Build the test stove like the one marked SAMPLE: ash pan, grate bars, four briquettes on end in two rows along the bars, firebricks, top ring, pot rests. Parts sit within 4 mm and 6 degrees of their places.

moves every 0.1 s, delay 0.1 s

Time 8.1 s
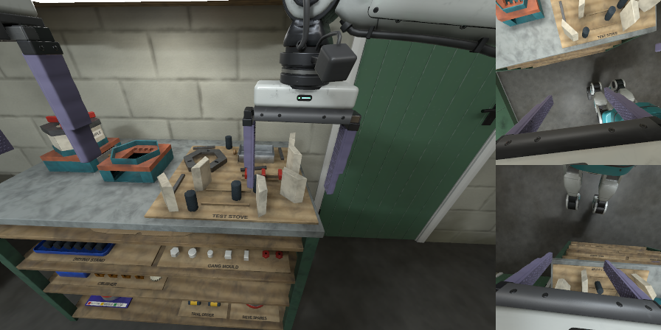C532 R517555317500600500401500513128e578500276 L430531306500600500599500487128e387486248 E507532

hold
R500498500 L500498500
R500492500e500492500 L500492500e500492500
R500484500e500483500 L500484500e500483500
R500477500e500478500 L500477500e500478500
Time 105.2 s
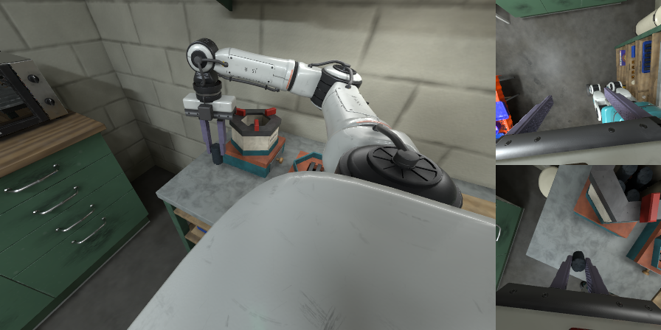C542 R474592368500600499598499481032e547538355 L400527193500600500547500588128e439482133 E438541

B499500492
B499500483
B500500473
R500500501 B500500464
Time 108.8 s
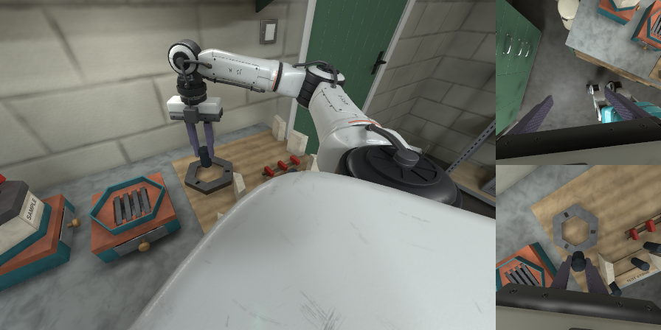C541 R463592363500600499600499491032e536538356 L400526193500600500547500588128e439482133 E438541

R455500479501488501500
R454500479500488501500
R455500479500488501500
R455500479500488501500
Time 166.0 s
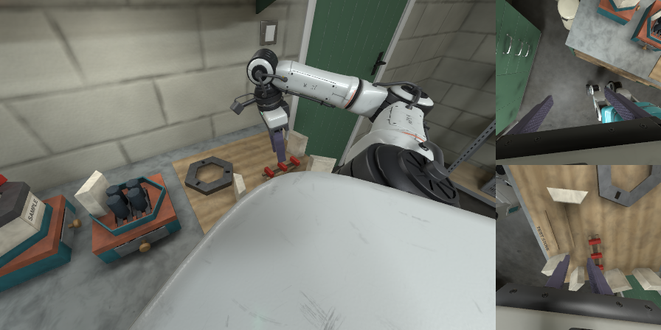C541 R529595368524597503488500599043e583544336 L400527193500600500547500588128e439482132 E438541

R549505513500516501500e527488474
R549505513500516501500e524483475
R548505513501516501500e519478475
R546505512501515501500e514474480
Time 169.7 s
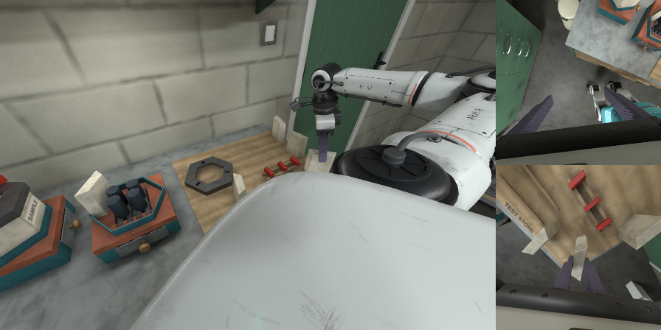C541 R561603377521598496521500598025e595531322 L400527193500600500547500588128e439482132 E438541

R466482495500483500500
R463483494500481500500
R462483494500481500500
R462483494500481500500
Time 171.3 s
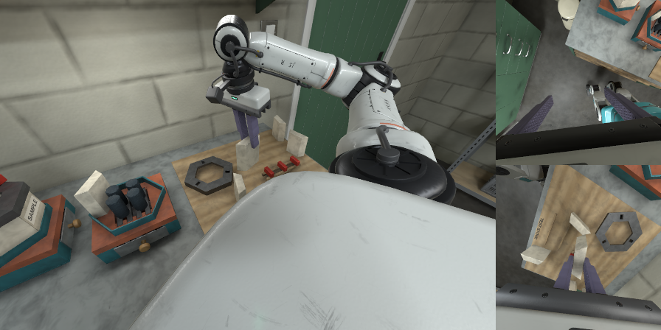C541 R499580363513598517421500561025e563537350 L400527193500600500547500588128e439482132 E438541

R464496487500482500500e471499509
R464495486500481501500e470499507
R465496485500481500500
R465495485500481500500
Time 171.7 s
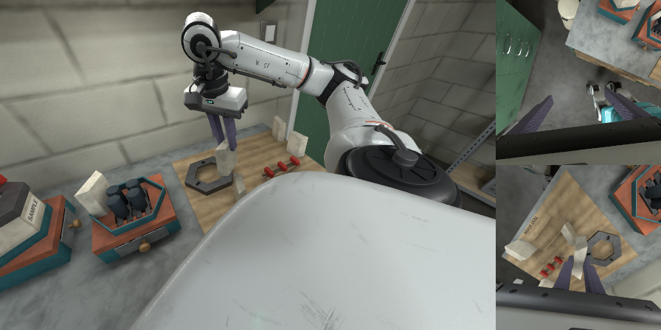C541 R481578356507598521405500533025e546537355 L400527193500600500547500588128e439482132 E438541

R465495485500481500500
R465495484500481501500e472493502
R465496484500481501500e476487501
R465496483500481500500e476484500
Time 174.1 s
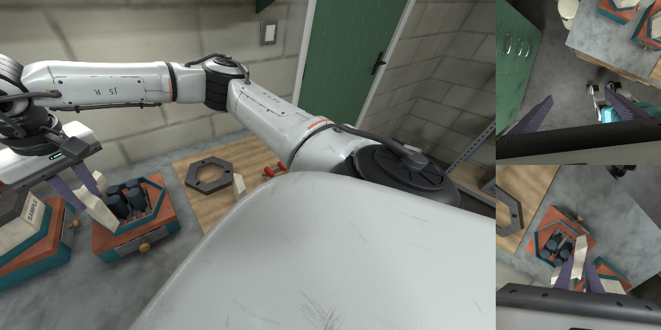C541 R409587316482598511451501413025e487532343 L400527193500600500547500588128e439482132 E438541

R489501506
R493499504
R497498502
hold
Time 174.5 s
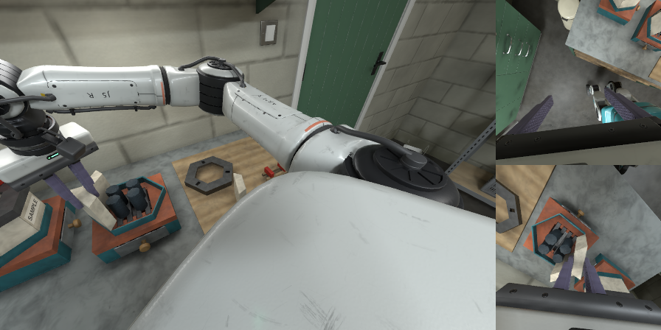C541 R405588319482598511451501413025e485533341 L400527193500600500547500588128e439482132 E438541

hold
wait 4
R500498502
R499497504
R499499503
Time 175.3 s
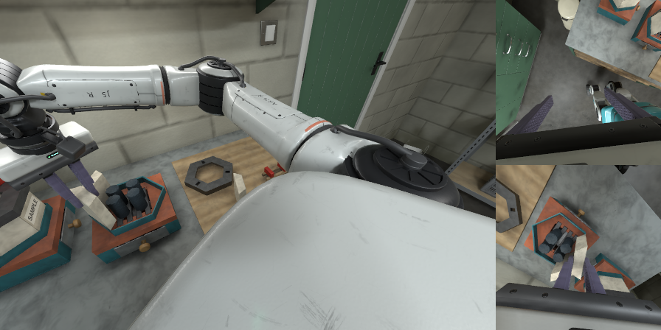C541 R405588319482598511451501413025e485533341 L400527193500600500547500588128e439482132 E438541

R500502502
R501505501
R500506500
R500508500
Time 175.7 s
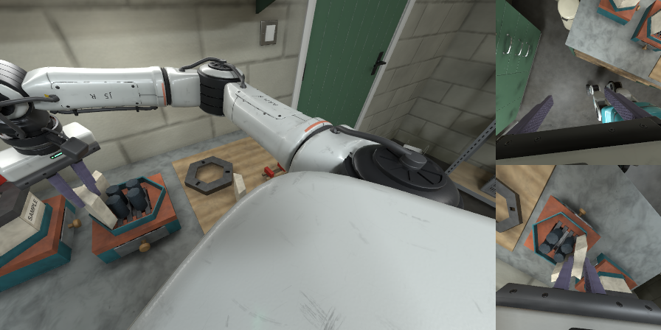C541 R404590320482598511451501413025e485534342 L400527193500600500547500588128e439482132 E438541

R500510499
R500509499
R500506500
R500503500
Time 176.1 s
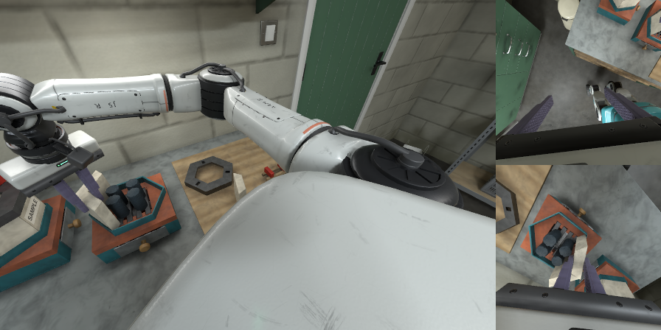C541 R404594320482598511451501413025e485536342 L400527193500600500547500588128e439482132 E438541

hold
hold
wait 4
R500501500500500501510
R500501500499500501508
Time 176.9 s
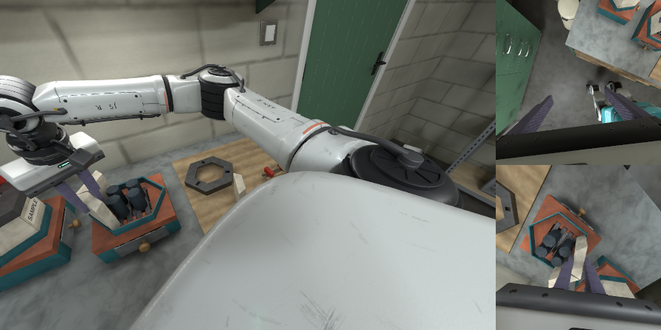C541 R404594320481598511451500413025e486536342 L400527193500600500547500588128e439482132 E438541

R500501500
R500501499500501500500
hold
hold
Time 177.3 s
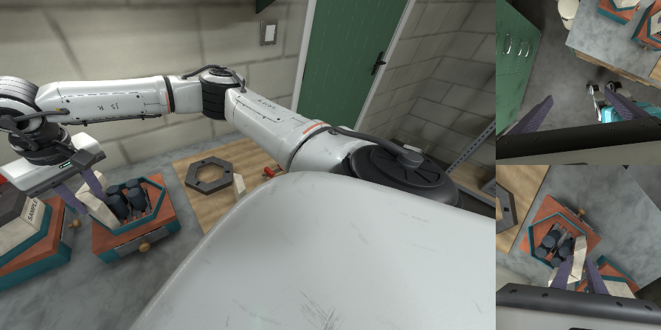C541 R404594320481598510451500413033e486536342 L400527193500600500547500588128e439482132 E438541

R500497501
R500492501
R502484501500500500510
R505477501500501499500
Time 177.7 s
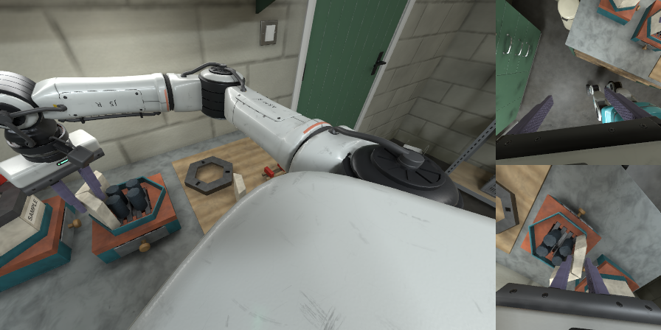C541 R405591320481598510451500413033e486534342 L400527193500600500547500588128e439482132 E438541

R513477504499503498500
R525484509498507497500
R537492513497510496500
R546499516497512495500
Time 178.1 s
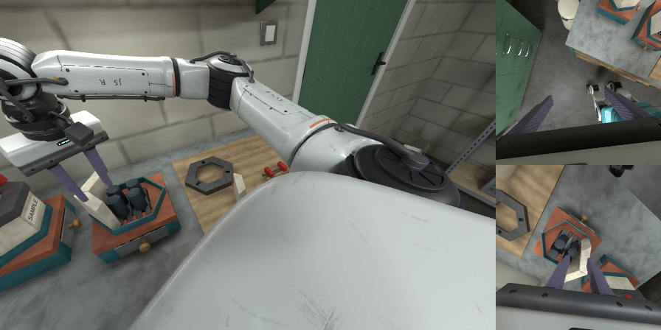C541 R415583323486599509442500418043e492531346 L400527193500600500547500588128e439482132 E438541

R549505517496513495500
R550508516495513495500e540503517
R550510516495513495500
R550511516495513495500
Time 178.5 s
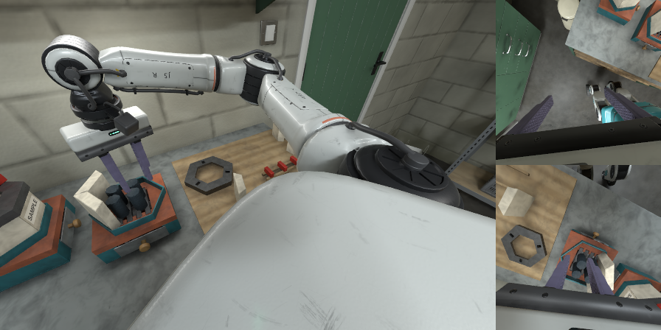C541 R434585330493600506429499429043e505532352 L400527193500600500547500588128e439482132 E438541

R549512516495513495500
R549511516495513495500
R549510516495513495500
R548511516495513496500
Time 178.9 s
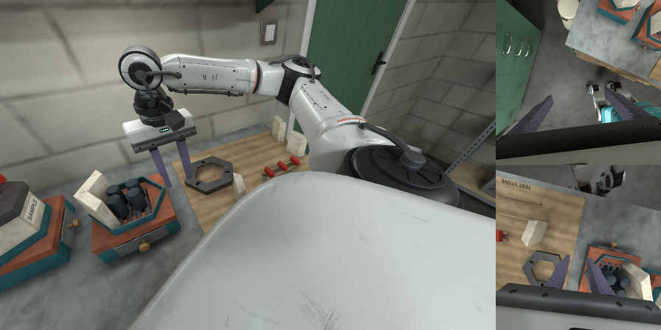C541 R459591338500600498415499447043e530536357 L400527193500600500547500588128e439482133 E438541

R548511515494513497500
R548511515494513497500
R547510515494513497500
R545510515494512497500
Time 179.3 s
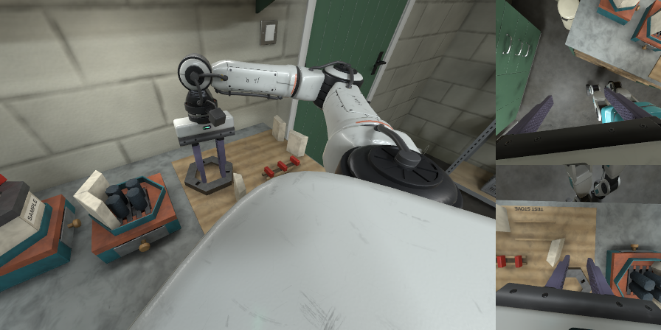C541 R480596344503599488406499465043e552538353 L400527193500600500547500588128e439482132 E438541

R537508513495510497500
R526506508497507498500
R515503505499504499500
hold
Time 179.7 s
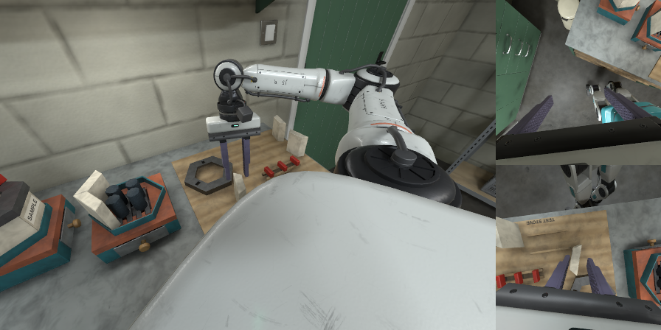C541 R492598348503598483403499476043e564538349 L400527193500600500547500588128e439482133 E438541

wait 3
R500500500
hold
hold
R500506501
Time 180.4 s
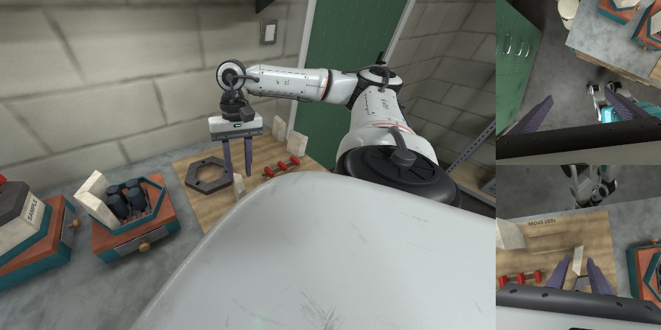C541 R492598348504598483403499477043e564538349 L400527193500600500547500588128e439482133 E438541

R501513501
R501520501
R500524501
R500522501
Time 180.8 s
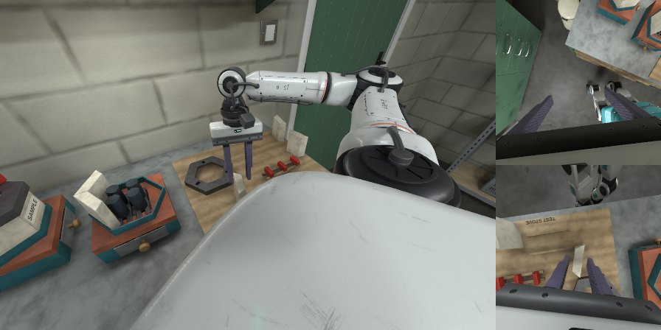C541 R492604349504598483403500477043e564538349 L400527193500600500547500588128e439482133 E438541

R500517500500500500500
R500511500
R500506500
hold
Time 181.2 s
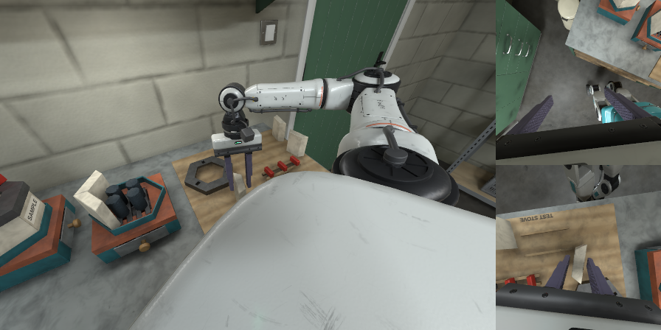C541 R493611349504598483403500477043e564539349 L400527193500600500547500588128e439482133 E438541

hold
R500500500500500500472
hold
hold
hold
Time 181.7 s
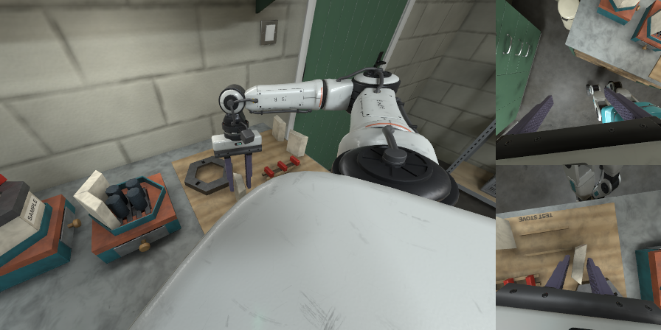C541 R493612349504598483403500477032e564539349 L400527193500600500547500588128e439482133 E438541

hold
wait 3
R500495500
R499489500
R495481503500502500500
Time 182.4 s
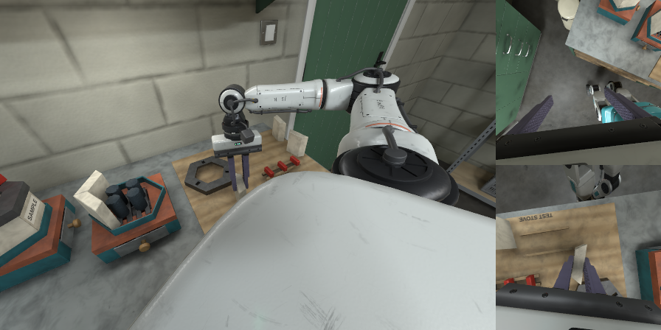C541 R493611349504598483403500476025e564539349 L400527193500600500547500588128e439482132 E438541

R489475506500505500500
R478475511500510500500
R467479516500515500500
R460482517500517500500e466497511 Le500499500
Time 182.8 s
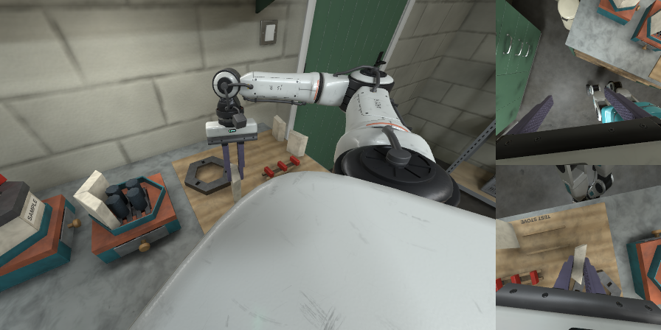C541 R487602352503598482401500485025e560539351 L400527193500600500547500588128e439482133 E438541

R458482516500518500500e465495510
R458482514501519501500e464495507
R457483512501519501500
R457483509501519500500
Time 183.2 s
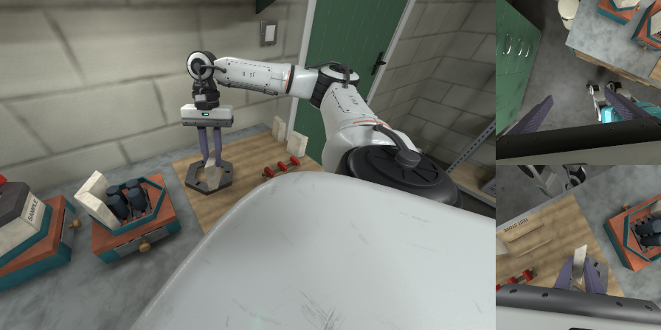C541 R470595359498598482401500512025e544538355 L400527193500600500547500588128e439482132 E438541

R457482507501519500500
R457482504500519501500
R457483501500519501500
R457486498501519501500
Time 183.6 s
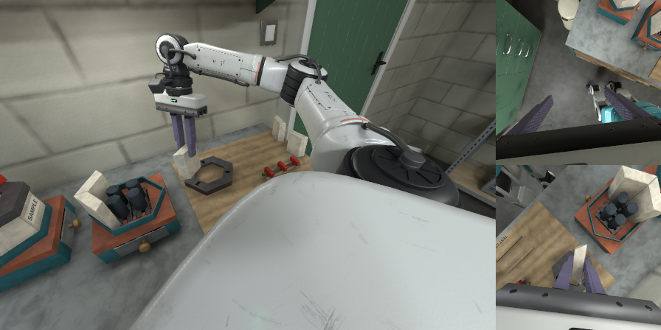C541 R451588362493598483409501540025e527536356 L400527193500600500547500588128e439482132 E438541

R457490496501519500500
R457494493500519500500
R457498491500519501500
R457500489501519501500e468493488
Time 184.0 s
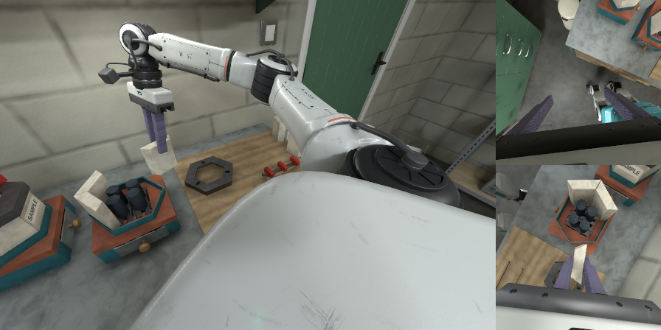C541 R431584360489598486424501565025e510533353 L400527193500600500547500588128e439482132 E438541

R458500486501518500500
R463503486500515501500
R470508487500511501500
R478509489500506500500
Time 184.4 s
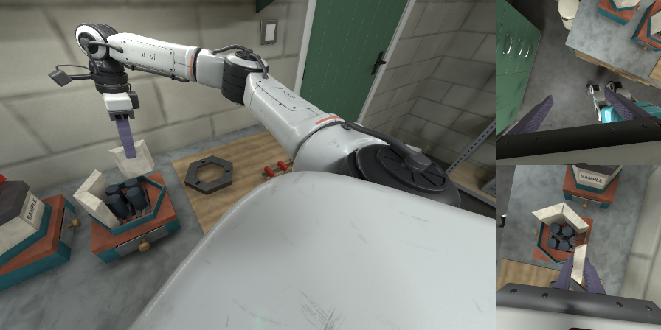C541 R413584355486598490444501583025e496531348 L400527193500600500547500588128e440482133 E438541

R483505490
R488502493
R493500496
R497499498
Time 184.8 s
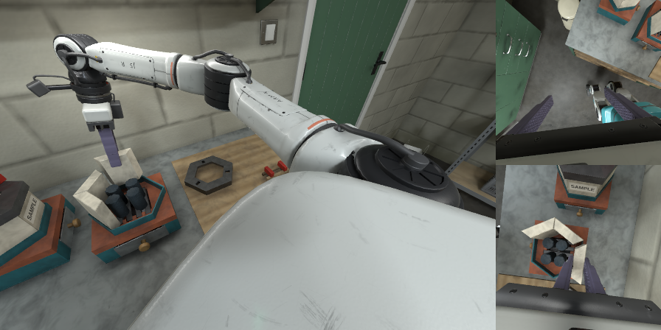C541 R405587351485598491449501586025e488532343 L400527193500600500547500588128e439482133 E438541

R499498499500500501500
hold
hold
R501499500
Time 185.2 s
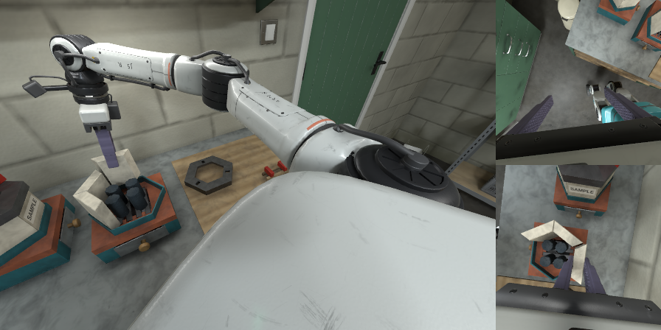C541 R404587350485598491449500586025e488532343 L400527193500600500547500588128e439482133 E438541

hold
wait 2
R501500498
R501501496501501499500
R501503496
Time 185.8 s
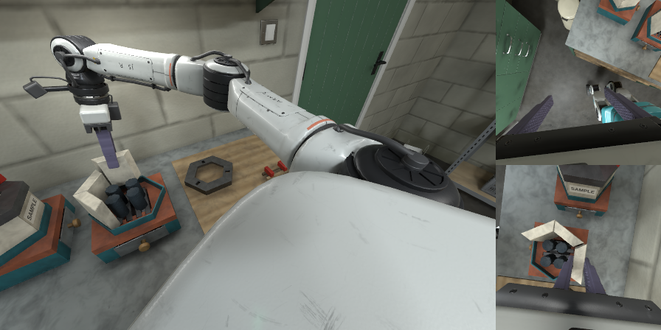C541 R404588350485598491449500586025e488532343 L400527193500600500547500588128e439482133 E438541

R501504496
R501505498
R501506500
R500508500
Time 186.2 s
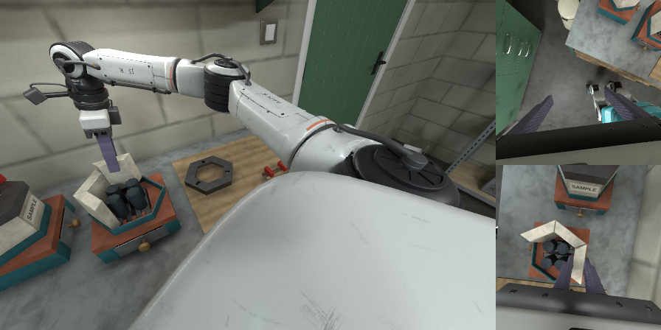C541 R405590348485599492450500586025e488533343 L400527193500600500547500588128e439482133 E438541

R500510500
R500510500
R500507500
R500503500
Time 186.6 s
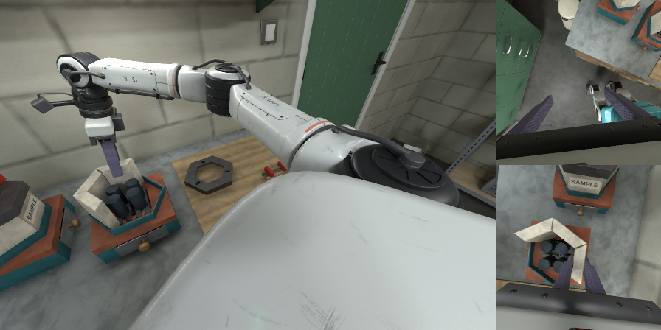C541 R405595349486599491450500586025e489535344 L400527193500600500547500588128e439482133 E438541

hold
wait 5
R500501500500500500510
R500501500500500500508
hold
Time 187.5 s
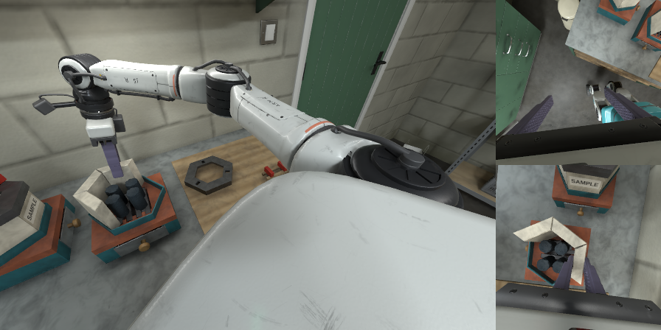C541 R404595349485598491450500586025e489535344 L400527193500600500547500588128e439482133 E438541

hold
hold
hold
R500497500
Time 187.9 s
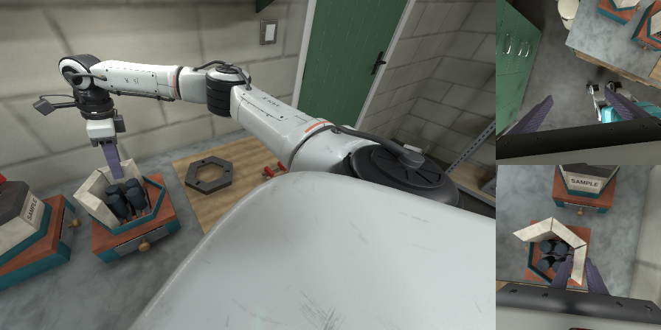C541 R404595349485599491450500586033e489535344 L400527193500600500547500588128e439482133 E438541

R500491500
R501482500500500500510
R504474500
R513475500500503499500
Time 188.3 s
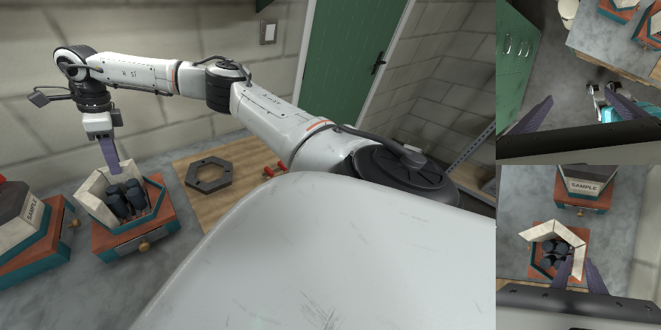C541 R405590349485599492450500586033e489534344 L400527193500600500547500588128e439482133 E438541

R526482502501508498500
R540491503501512497500
R550498503501514496500
R554503503501515496500
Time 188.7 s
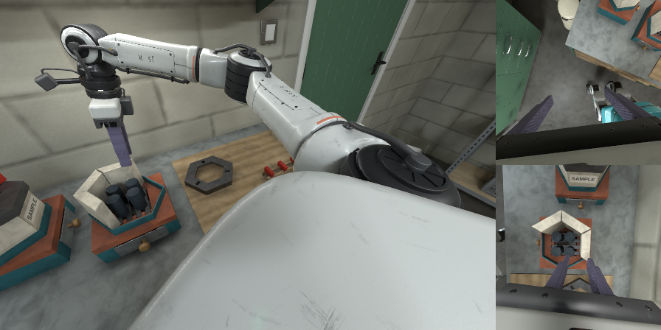C541 R418583349487599495462500592043e498530349 L400527193500600500547500588128e439482133 E438541

R555505503501516496500
R556507503500516495500
R556507503500516495500
R556507503500516495500
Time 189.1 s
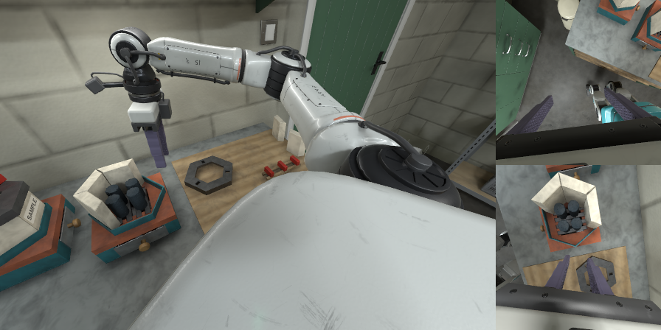C541 R442585351492600499485499599043e519532355 L400527193500600500547500588128e439482133 E438541

R555507503500516495500
R556507503499516495500e544501498
R556507502499516495500
R556506502499516495500
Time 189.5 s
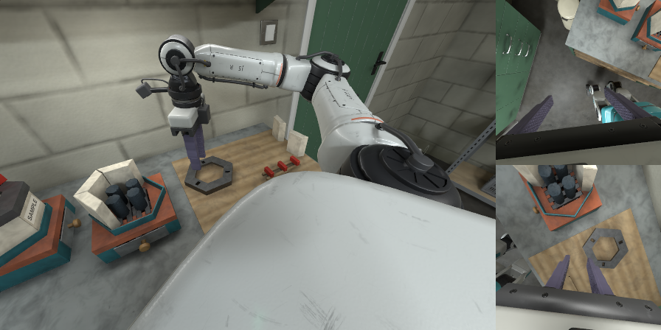C541 R467589352498600501509499600043e539534356 L400527193500600500547500588128e439482133 E438541

R555507502498516495500
R555507502498516495500
R555506502498515495500
R555506502498515496500
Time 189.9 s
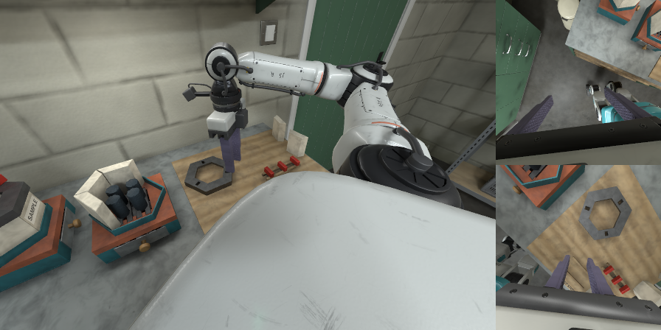C541 R494592352505600498536500593043e565538349 L400527193500600500547500588128e439482132 E438541

R555506501498516496500
R555506501498516495500
R554506501498516495500
R554506501497516496500e536497468
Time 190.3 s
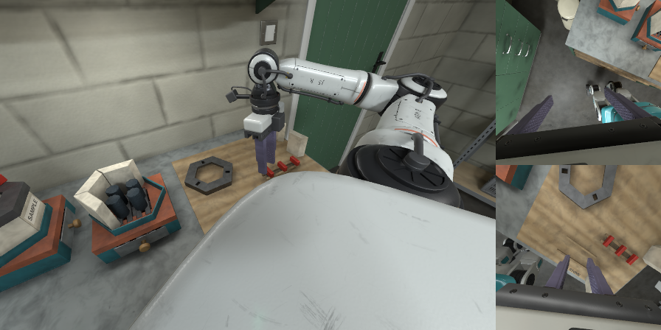C541 R516594353509599494555500584043e579540340 L400527193500600500547500588128e439482132 E438541

R554506501497515496500e534485464 Le500499501
R553506501497515497500e528475464
R552505501498515497500e524476464
R544504501498513497500
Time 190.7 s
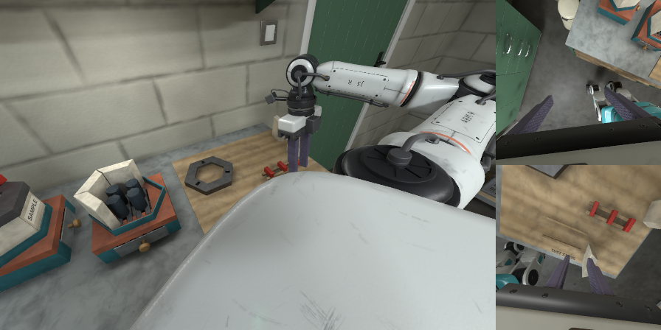C541 R539597353511598487573501568043e594534324 L400527193500600500547500588128e439482133 E438541

R530504501498509498500
R517503501499505499500
hold
hold
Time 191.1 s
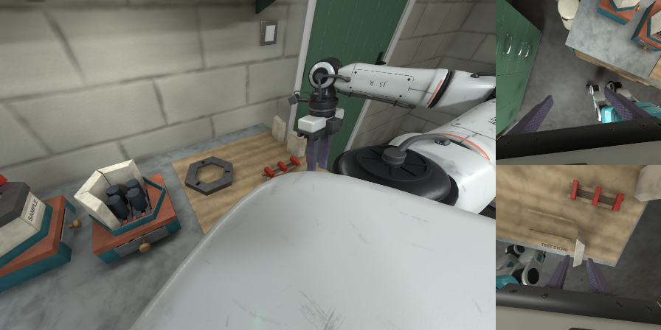C541 R551599353511598483581501559043e599530315 L400527193500600500547500588128e439482132 E438541

hold
hold
hold
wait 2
R501506500
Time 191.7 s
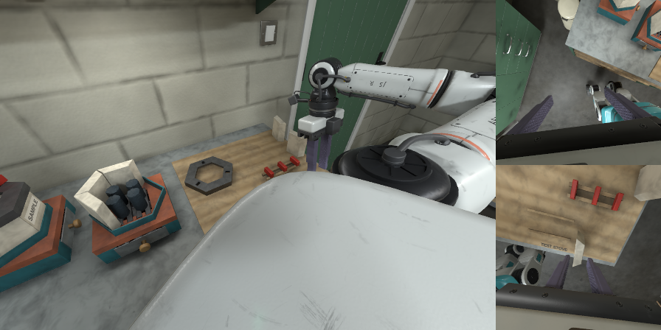C541 R551598353512598483581500559043e599530315 L400527193500600500547500588128e439482132 E438541

R501513499500500499500
R501519498
R501524499
R500523500
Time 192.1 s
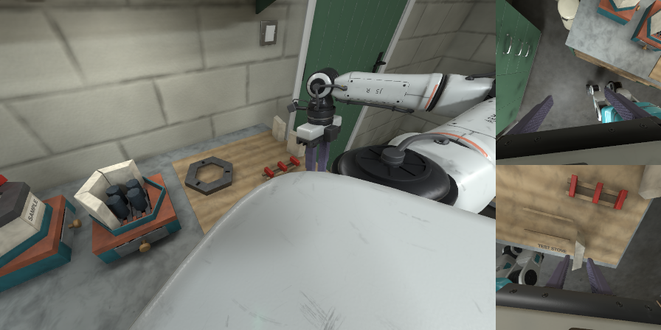C541 R551605353513598483581500559043e599530315 L400527193500600500547500588128e439482132 E438541

R500518500e499504502
R500511500e500506501
R500505500e500502500
R500502500
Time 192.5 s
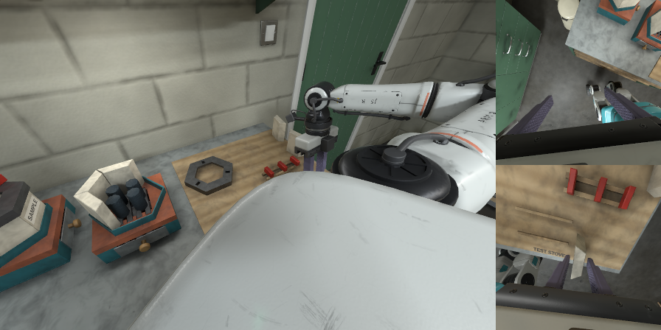C541 R551612353513598483581500559043e599532316 L400527193500600500547500588128e439482133 E438541

hold
hold
R500500500500500500472
hold
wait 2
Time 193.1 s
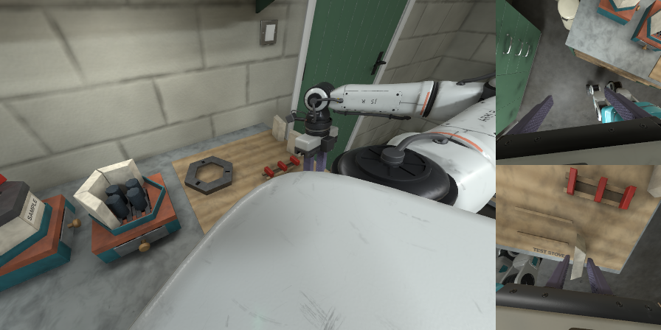C541 R551612353513598483581500559043e599531316 L400527193500600500547500588128e439482133 E438541

hold
hold
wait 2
R500495500
R499489500
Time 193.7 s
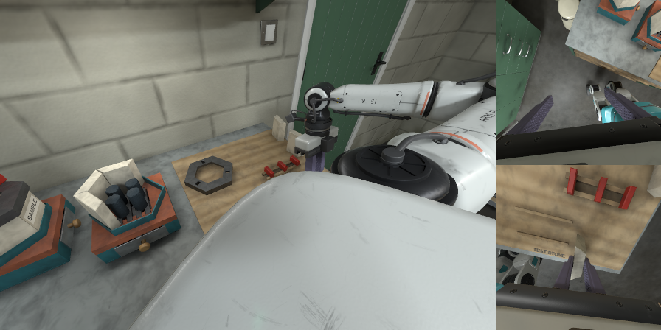C541 R551612353513598483581500559025e599531316 L400527193500600500547500588128e439482133 E438541

R494482501500498500500
R486477501500495500500
R472479501500491500500
R459484502500487500500e481507531
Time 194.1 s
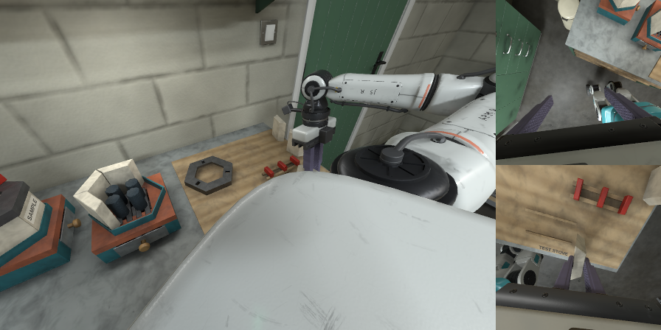C541 R547604353514598484578499563025e598530317 L400527193500600500547500588128e439482133 E438541

R451487501500484500500e473510538
R447488500500483500500
R446489498499483500500
R446489497500482501500
